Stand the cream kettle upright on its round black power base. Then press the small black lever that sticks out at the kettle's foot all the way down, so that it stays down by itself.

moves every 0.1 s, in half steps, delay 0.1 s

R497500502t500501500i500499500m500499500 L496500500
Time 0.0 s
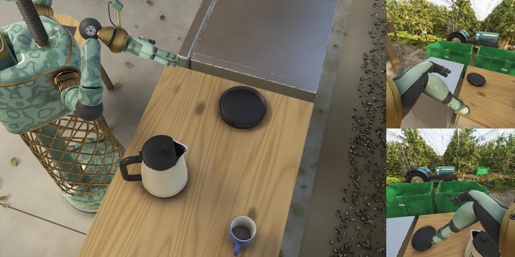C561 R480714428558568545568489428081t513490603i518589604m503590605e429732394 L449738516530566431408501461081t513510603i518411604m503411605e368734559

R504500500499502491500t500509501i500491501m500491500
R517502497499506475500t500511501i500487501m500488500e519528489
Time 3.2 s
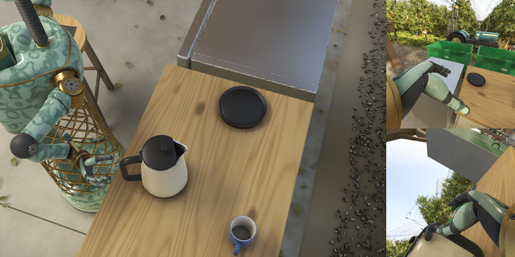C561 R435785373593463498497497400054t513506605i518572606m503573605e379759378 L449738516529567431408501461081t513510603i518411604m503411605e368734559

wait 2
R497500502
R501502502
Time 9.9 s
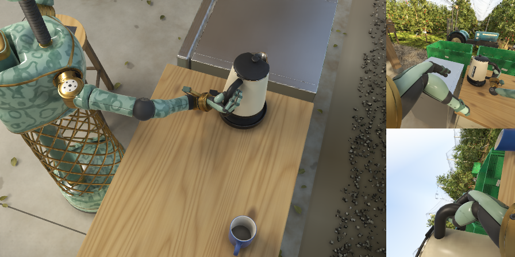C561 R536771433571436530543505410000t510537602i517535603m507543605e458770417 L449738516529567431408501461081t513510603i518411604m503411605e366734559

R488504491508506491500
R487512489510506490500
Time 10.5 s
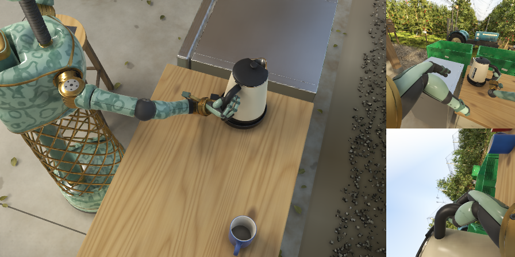C561 R534777431569433526540506409000t510537602i517535603m507543605e458775419 L449738516529567431408501461081t513510603i518411604m503411605e366734559

R487510498509500495500t511523489
R490512499501500497500t506511496i499494497m498495498
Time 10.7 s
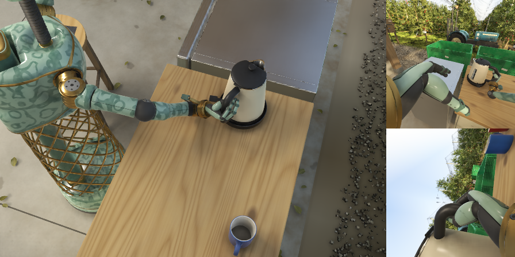C561 R533780430569432526540506409000t510537602i517535603m507542605e458776420 L449738516529567431408501461081t513510603i518411604m503411605e366734559

R495512499t499499500i500501500m500501500
Rt499498500i500501500m501502500
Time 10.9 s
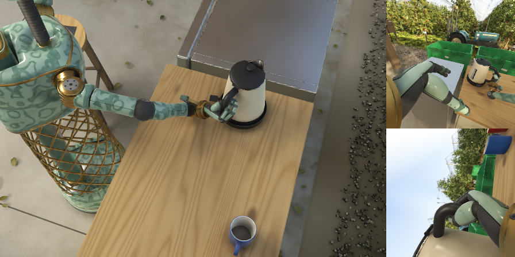C561 R532780430568431526540505409000t511537602i517536603m507543605e458778420 L448738517530566431408501461081t513510603i518411604m503411605e367734559

R499510498t499497500i500502500m501503500
R496508498t501496500i500504500m501503500
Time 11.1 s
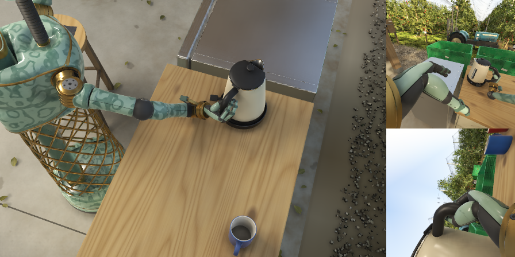C561 R533781430568431526540505409000t509535602i518537603m507544606e458779421 L448738517530566431408501461081t513510603i518411604m503411605e367734559

R494504497t502490501i501515501m501510500
R493502495t504479502i502524503m500516500
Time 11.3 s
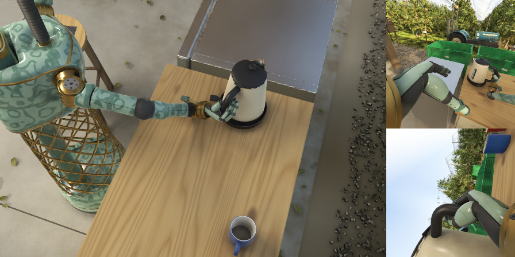C561 R533782431568431526540506409000t508533602i518539603m507546605e458779422 L449739517529566431408501461081t513510603i518411604m503411605e367734559

Rt505478501i500518502m498512500
Rt503486501i500512501m498508500
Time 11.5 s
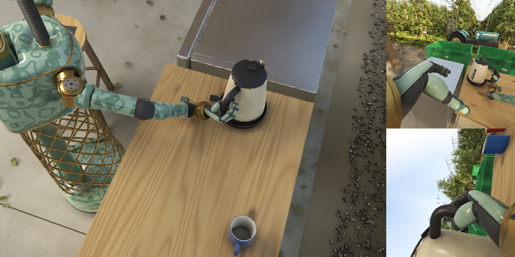C561 R533782430568431525540506409015t510524603i519551605m508554606e458779422 L449738516529567431408501461081t513510603i518411604m503411605e367734559

R496496505500500500500t504491501i499505500m497504500
Ri499502500m497502500
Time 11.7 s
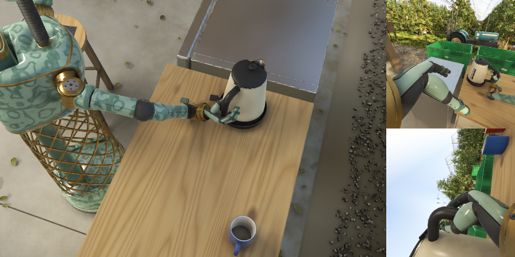C561 R533783429568431525540506409033t511514604i518560606m506560606e458780422 L449738516529567432408501461081t513510603i518411604m503411605e367734559

R491494501t504488500i499508500m498509500
R488498491t504484499i500512500m499512500
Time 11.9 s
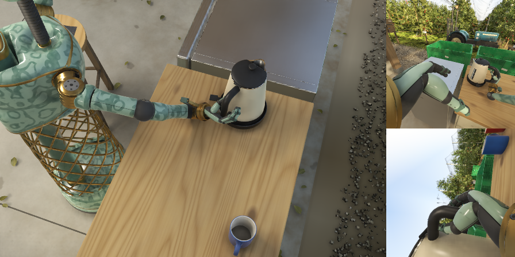C561 R533783430568431525540506409039t511511604i518562606m505562606e458779422 L449738516529567431408501461081t513510603i518411604m503411605e367734559

R481500479t503486499
R470496469t500498500
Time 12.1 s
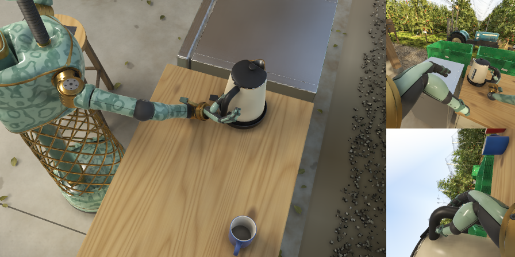C561 R532782429568431525540506409054t514502604i518568606m504569606e458779421 L448738517530566431408501461081t513510603i518411604m503411605e367734559

R462492457t498506501
R455488450t498505501m500499500
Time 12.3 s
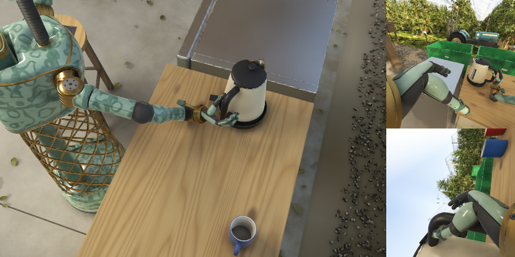C561 R529782426568431525540506409064t515497604i518574606m504574606e457777416 L448738517529567431408501461081t513510603i518411604m503411605e367734559

R451494471496498509500t498502501i500496500m500495500
R450506506489498525500t499500500
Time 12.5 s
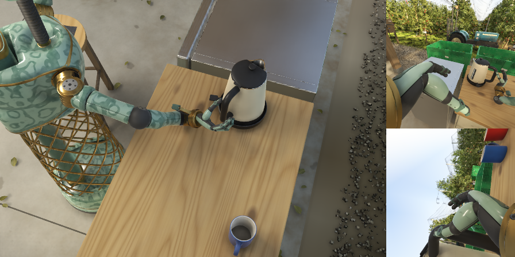C561 R524781420568431525540507409061t513501605i518574606m504574606e456774409 L449738516529567431408501461081t513510603i518411604m503411605e367734559

R449516532483498538500t500499500m500495500e481478460
R449520543479498547500t500498500i500496500m500495500e481480463
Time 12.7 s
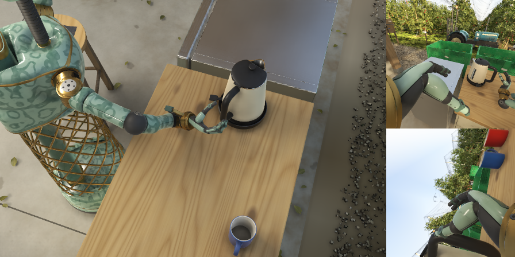C561 R519782420574439528540507409058t513501605i518571606m504570606e453771404 L449738516529567431408501461081t513510603i518411604m503411605e367734559

R454520548478498550500i500496500m500495500
R463518549478496550500i500496500m500494500
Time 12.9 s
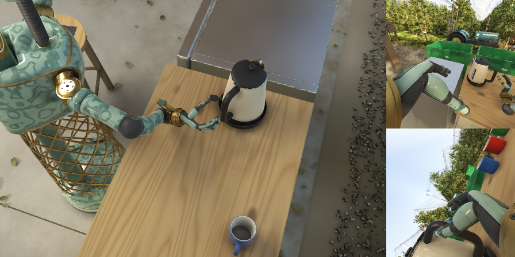C561 R514785425584456532539508408056t513500605i518570606m504568606e451769399 L449738517529567431408501461081t513510603i518411604m503411605e367734559

R475518549476496551500t500498500i500495500m500494500
R486518552476496551500i500495500m500494500
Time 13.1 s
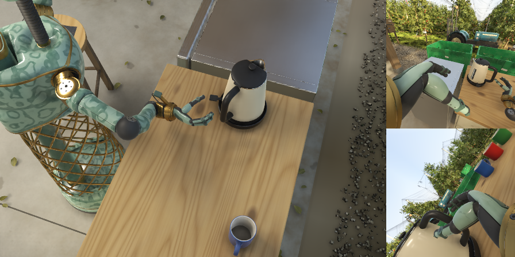C561 R510788430590475536539508408054t513499605i518567606m504564606e450767397 L448738517529567431408501461081t513510603i518411604m503411605e367734559

R494518557476494551500i500494500m500494500
R499518558476492551500t500499500i500494500m500494500
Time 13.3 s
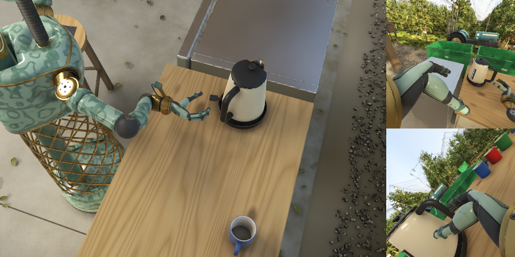C561 R509791436592497538538507408052t513497605i518564606m504560606e450764398 L449738516529567431408501461081t513510603i518411604m503411605e367734559

R503520561473492550500t500499500i500494500m500494500
R504522562472490548500i500493500m500494500
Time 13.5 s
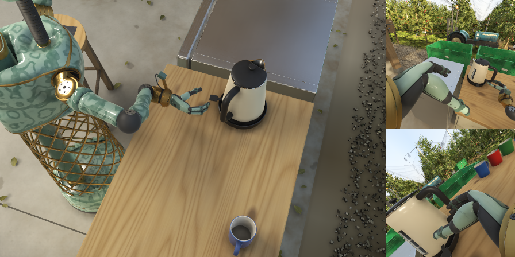C561 R509794442590519540539507408049t513497605i518560606m504557606e452761401 L449738516529567431408501461081t513510603i518411604m503411605e368734559

R506522559474490543500t500499500i500493500m500494500
R504522551476490535500i500493500m500494500
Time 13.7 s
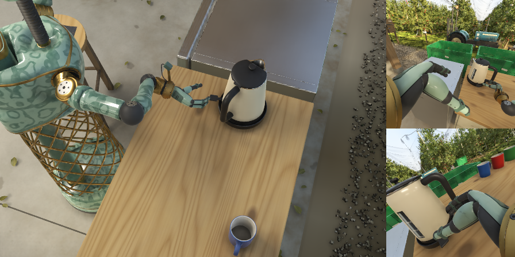C561 R510797449583539540542504409046t512496605i518556606m504553606e454757407 L449738517529567431408501461081t513510603i518411604m503411605e367734559

R501518538481492527500i500493500m500494500
R500514528484494521500t500499500i500493500m500494500
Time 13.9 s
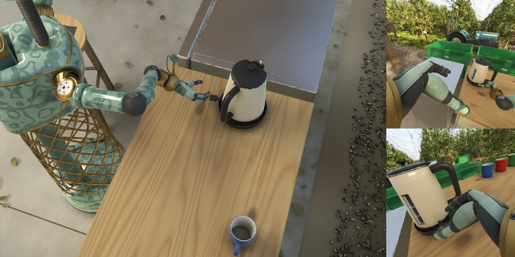C561 R511800455575554538544502410043t512495605i518552606m504550606e456755412 L449738517529567431408501461081t513510603i518411604m503411605e367734559

R498508517491496512500i500493499m500494499
Rt500501500i500496499m500498499
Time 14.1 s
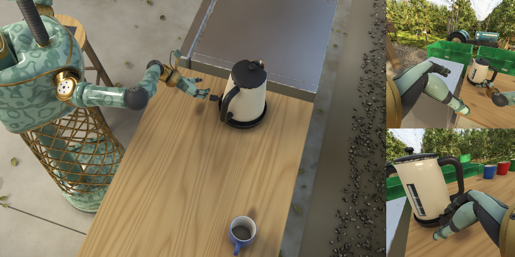C561 R511802459569562536546500411039t512495605i518548606m504546606e456754416 L449738517529567431408501461081t513510603i518411604m503411605e367734559

Rt500510501i499494497m500498498
R499500498500500500500t500503500i500497500m500499500
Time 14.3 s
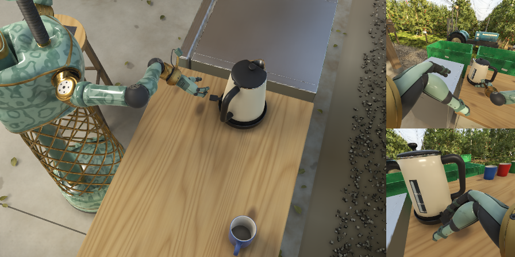C561 R511803460568564536547500412036t512495605i518544605m504543605e457754417 L448738517529567431408501461081t513510603i518411604m503411605e367734559

Rt500502500i500499501
Rt500500499
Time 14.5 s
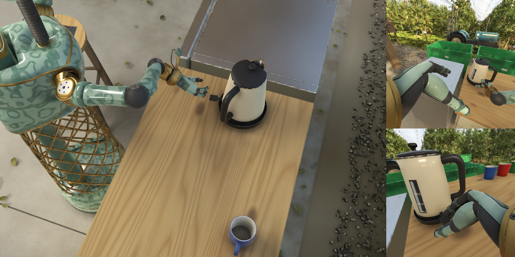C561 R511803459568564536547500412029t512501605i517541604m504542604e457754417 L448738517529567431408501461081t513510603i518411604m503411605e367734559

R497498499
Rt500502499
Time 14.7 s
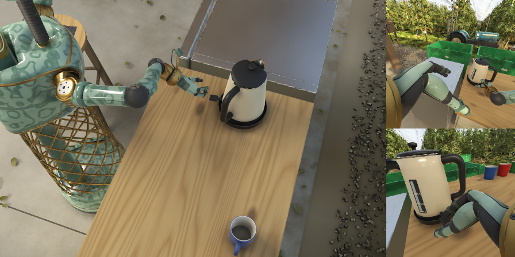C561 R511803459568564536547500412030t512500605i518542605m504542605e457754417 L449738517529567431408501461081t513510603i518411604m503411605e367734559

Rt500503500
Rt500506500
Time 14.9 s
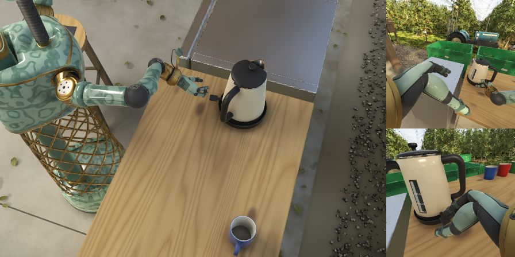C561 R511803459568564536547500412028t513501604i518542605m504542605e457754417 L449738517529567431408501461081t513510603i518411604m503411605e367734559

Rt500507500
Rt500507500
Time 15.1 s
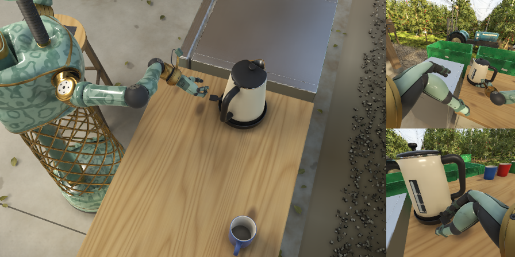C561 R511803459568564536547500412025t513505605i518542605m504542605e457754417 L448738517529567431408501461081t513510603i518411604m503411605e367734559

Rt500511500
Rt500511500
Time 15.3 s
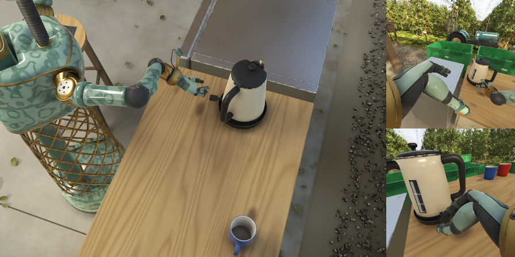C561 R511803459568564536547500412020t513509605i518542605m504542605e457754417 L449738517529567431408501461081t513510603i518411604m503411605e367734559

Rt500511500
Rt500509500
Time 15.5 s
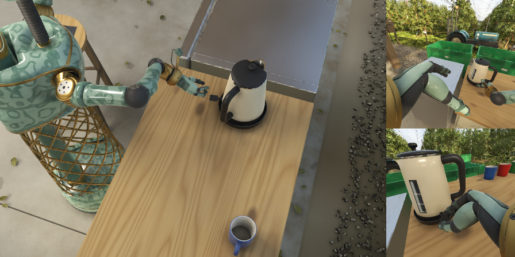C561 R511803459568564536547500412013t513516605i518542605m504542605e457754417 L449738517529567431408501461081t513510603i518411604m503411605e367734559

Rt500509500
R497500499t500508500
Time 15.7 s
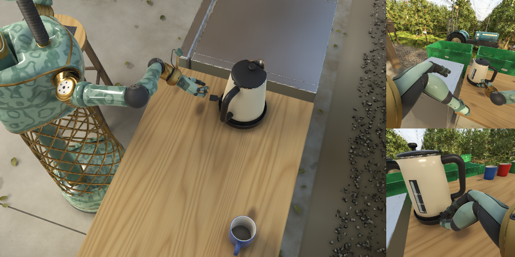C561 R511803459568564536547500412008t513521605i518542605m504542605e457754417 L449738517529567431408501461081t513510603i518411604m503411605e367734559

R511510496t500507500
R531524489t500507500
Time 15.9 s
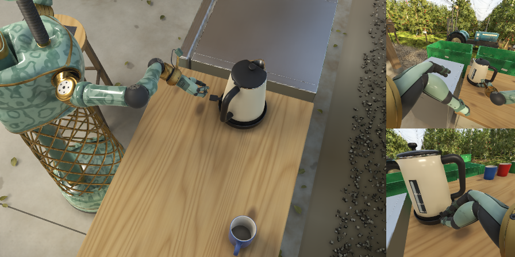C561 R511803459568564536547500412003t513526605i518542605m504542605e457754417 L448738517529567431408501461081t513510603i518411604m503411605e367734559

R535532489t500507500
R526534492t500506500
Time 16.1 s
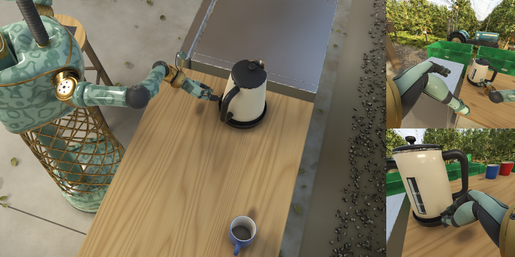C561 R515806458568564536547500412000t513530605i518542605m504542605e457755417 L448738517530566431408501461081t513510603i518411604m503411605e367734559

R511530496t500506499i500498499
R502524499t501514495i499491497m500495498
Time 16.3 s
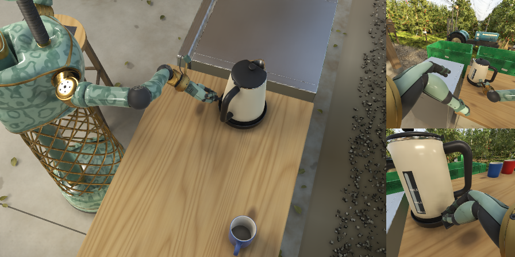C561 R518810457568564536547500412000t513533605i518542606m504542605e458757418 L449738517529567431408501461081t513510603i518411604m503411605e367734559

R496520500t503521490i498485493m500493496
R496520500t502513495i499491496m500496498
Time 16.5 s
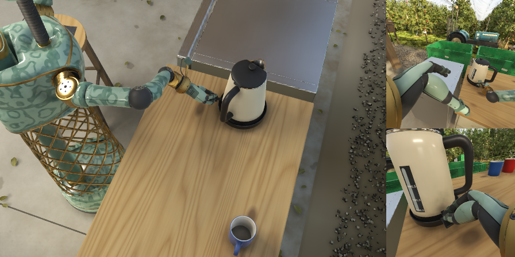C561 R518813457568564536547500412000t512535604i518541605m504540605e458759419 L448738517529567431408501461081t513510603i518411604m503411605e367734559

R498512501t501503499i499497499m501500500
R497504499t501500499i499499499m500501500
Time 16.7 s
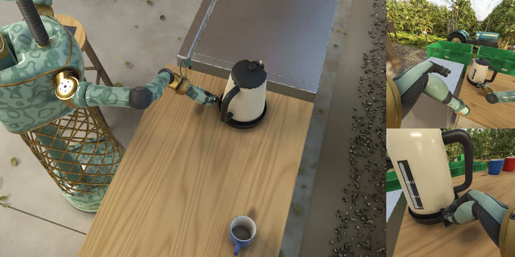C561 R518814457568564536547500412000t512537604i518541605m503539604e458760420 L448738517530567431408501461081t513510603i518411604m503411605e367734559

R497488499i500498499m500501501
R499470498e497490490
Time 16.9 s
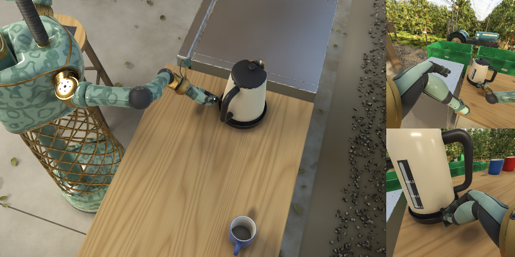C561 R518814458568564536547500412000t512534604i517541605m504540604e458760420 L448738517530566431408501461081t513510603i518411604m503411605e367734559

R484450500t500496501i501507502m500507503e494480485
R461434504t500477503i502525504m499526505e490468483
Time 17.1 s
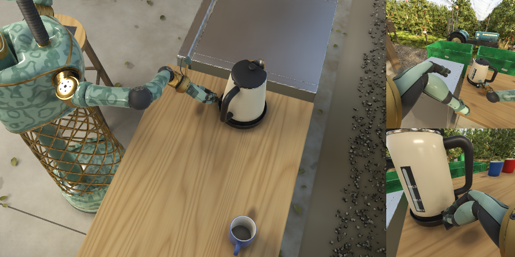C561 R518810458567565536547500412000t512533604i518540605m504541605e458759419 L449739517529566431408501461081t513510603i518411604m503411605e367734559

R437432506t500463501i503543501m500542502e488466484
R421438511t501462498i500540499m500539498
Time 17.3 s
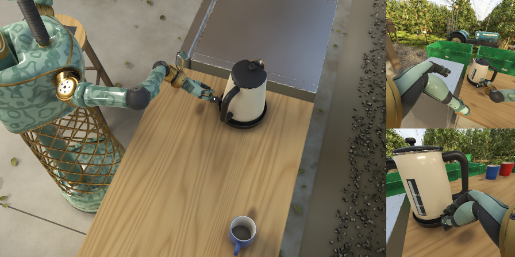C561 R513803458568564536547500412021t512521606i519553608m503556609e457755416 L449738517529567431408501461081t513510603i518411604m503411605e367734559

R424452512t501474496
R436466509i498514496m500511497
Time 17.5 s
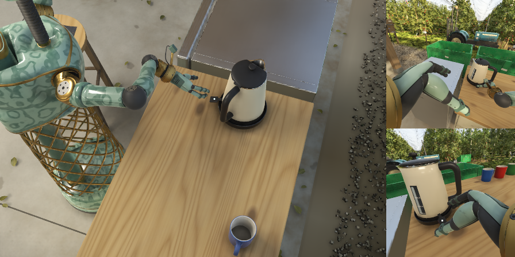C561 R504796459568564536547500412072t512497605i520580607m503582607e455752414 L448738516529567431408501461081t513510603i518411604m503411605e367734559

R459482505t500496499
R483494503
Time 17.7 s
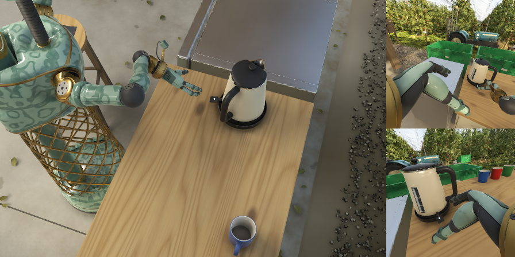C561 R498793460568564536547500412081t512490603i518587605m503588606e454749415 L448738517529566431408501461081t513510603i518411604m503411605e367734559

hold
hold
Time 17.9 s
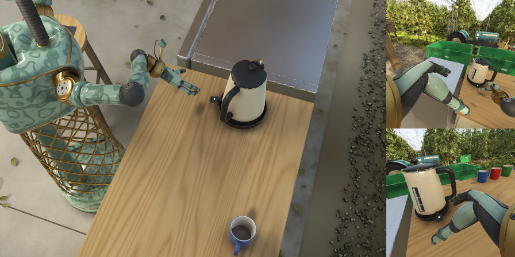C561 R497793460568564536547500412081t512490603i518589604m503589605e454748415 L449738517529566431408501461081t513510603i518411604m503411605e367734559

hold
hold
hold
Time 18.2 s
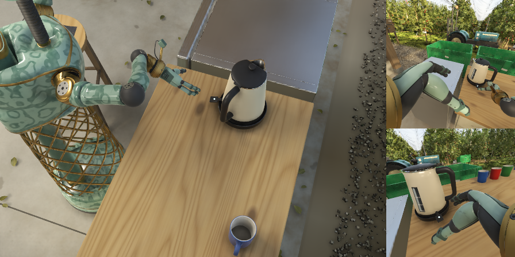C561 R497793460568564536547500412081t512490603i518589604m503589605e454748415 L449738517529567431408501461081t513510603i518411604m503411605e367734559

R495498499
hold
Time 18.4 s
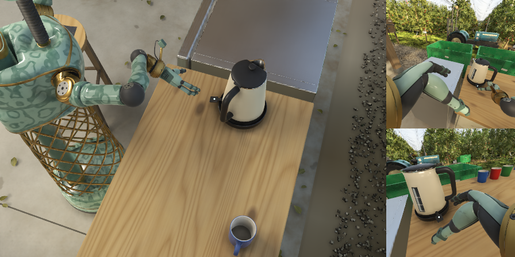C561 R497793460568564536547500412081t512490603i518589604m503589605e454748415 L448738517529567431408501461081t513510603i518411604m503411605e367734559

hold
hold
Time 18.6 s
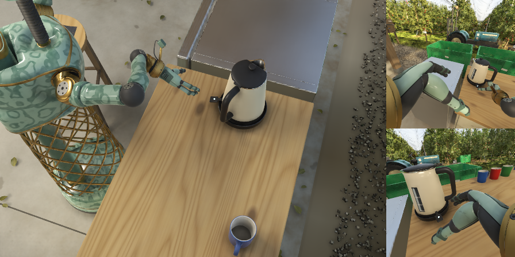C561 R497793460568564536547500412081t512490603i518589604m503589605e454748415 L448738517529566431408501461081t513510603i518411604m503411605e367734559

hold
hold
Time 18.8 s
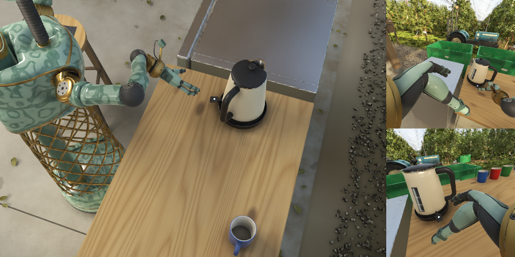C561 R497793460568564536547500412081t512490603i518589604m503589605e454748415 L448738517529566431408501461081t513510603i518411604m503411605e367734559

hold
hold
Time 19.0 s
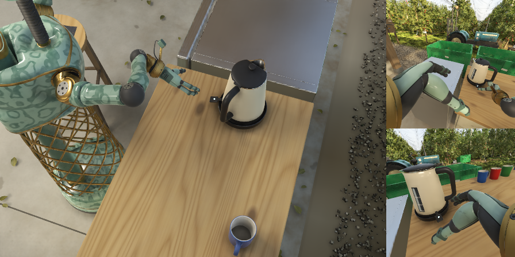C561 R497793460568564536547500412081t512490603i518589604m503589605e454748415 L448738517529566431408501461081t513510603i518411604m503411605e367734559

hold
hold
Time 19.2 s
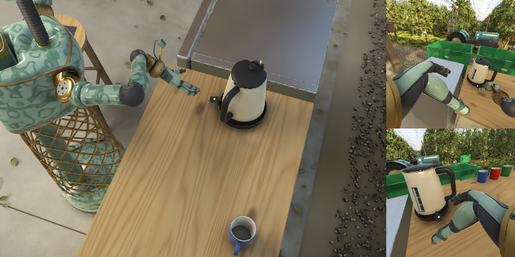C561 R497793460568564536547500412081t512490603i518589604m503589605e454748415 L448738517529566431408501461081t513510603i518411604m503411605e367734559

done
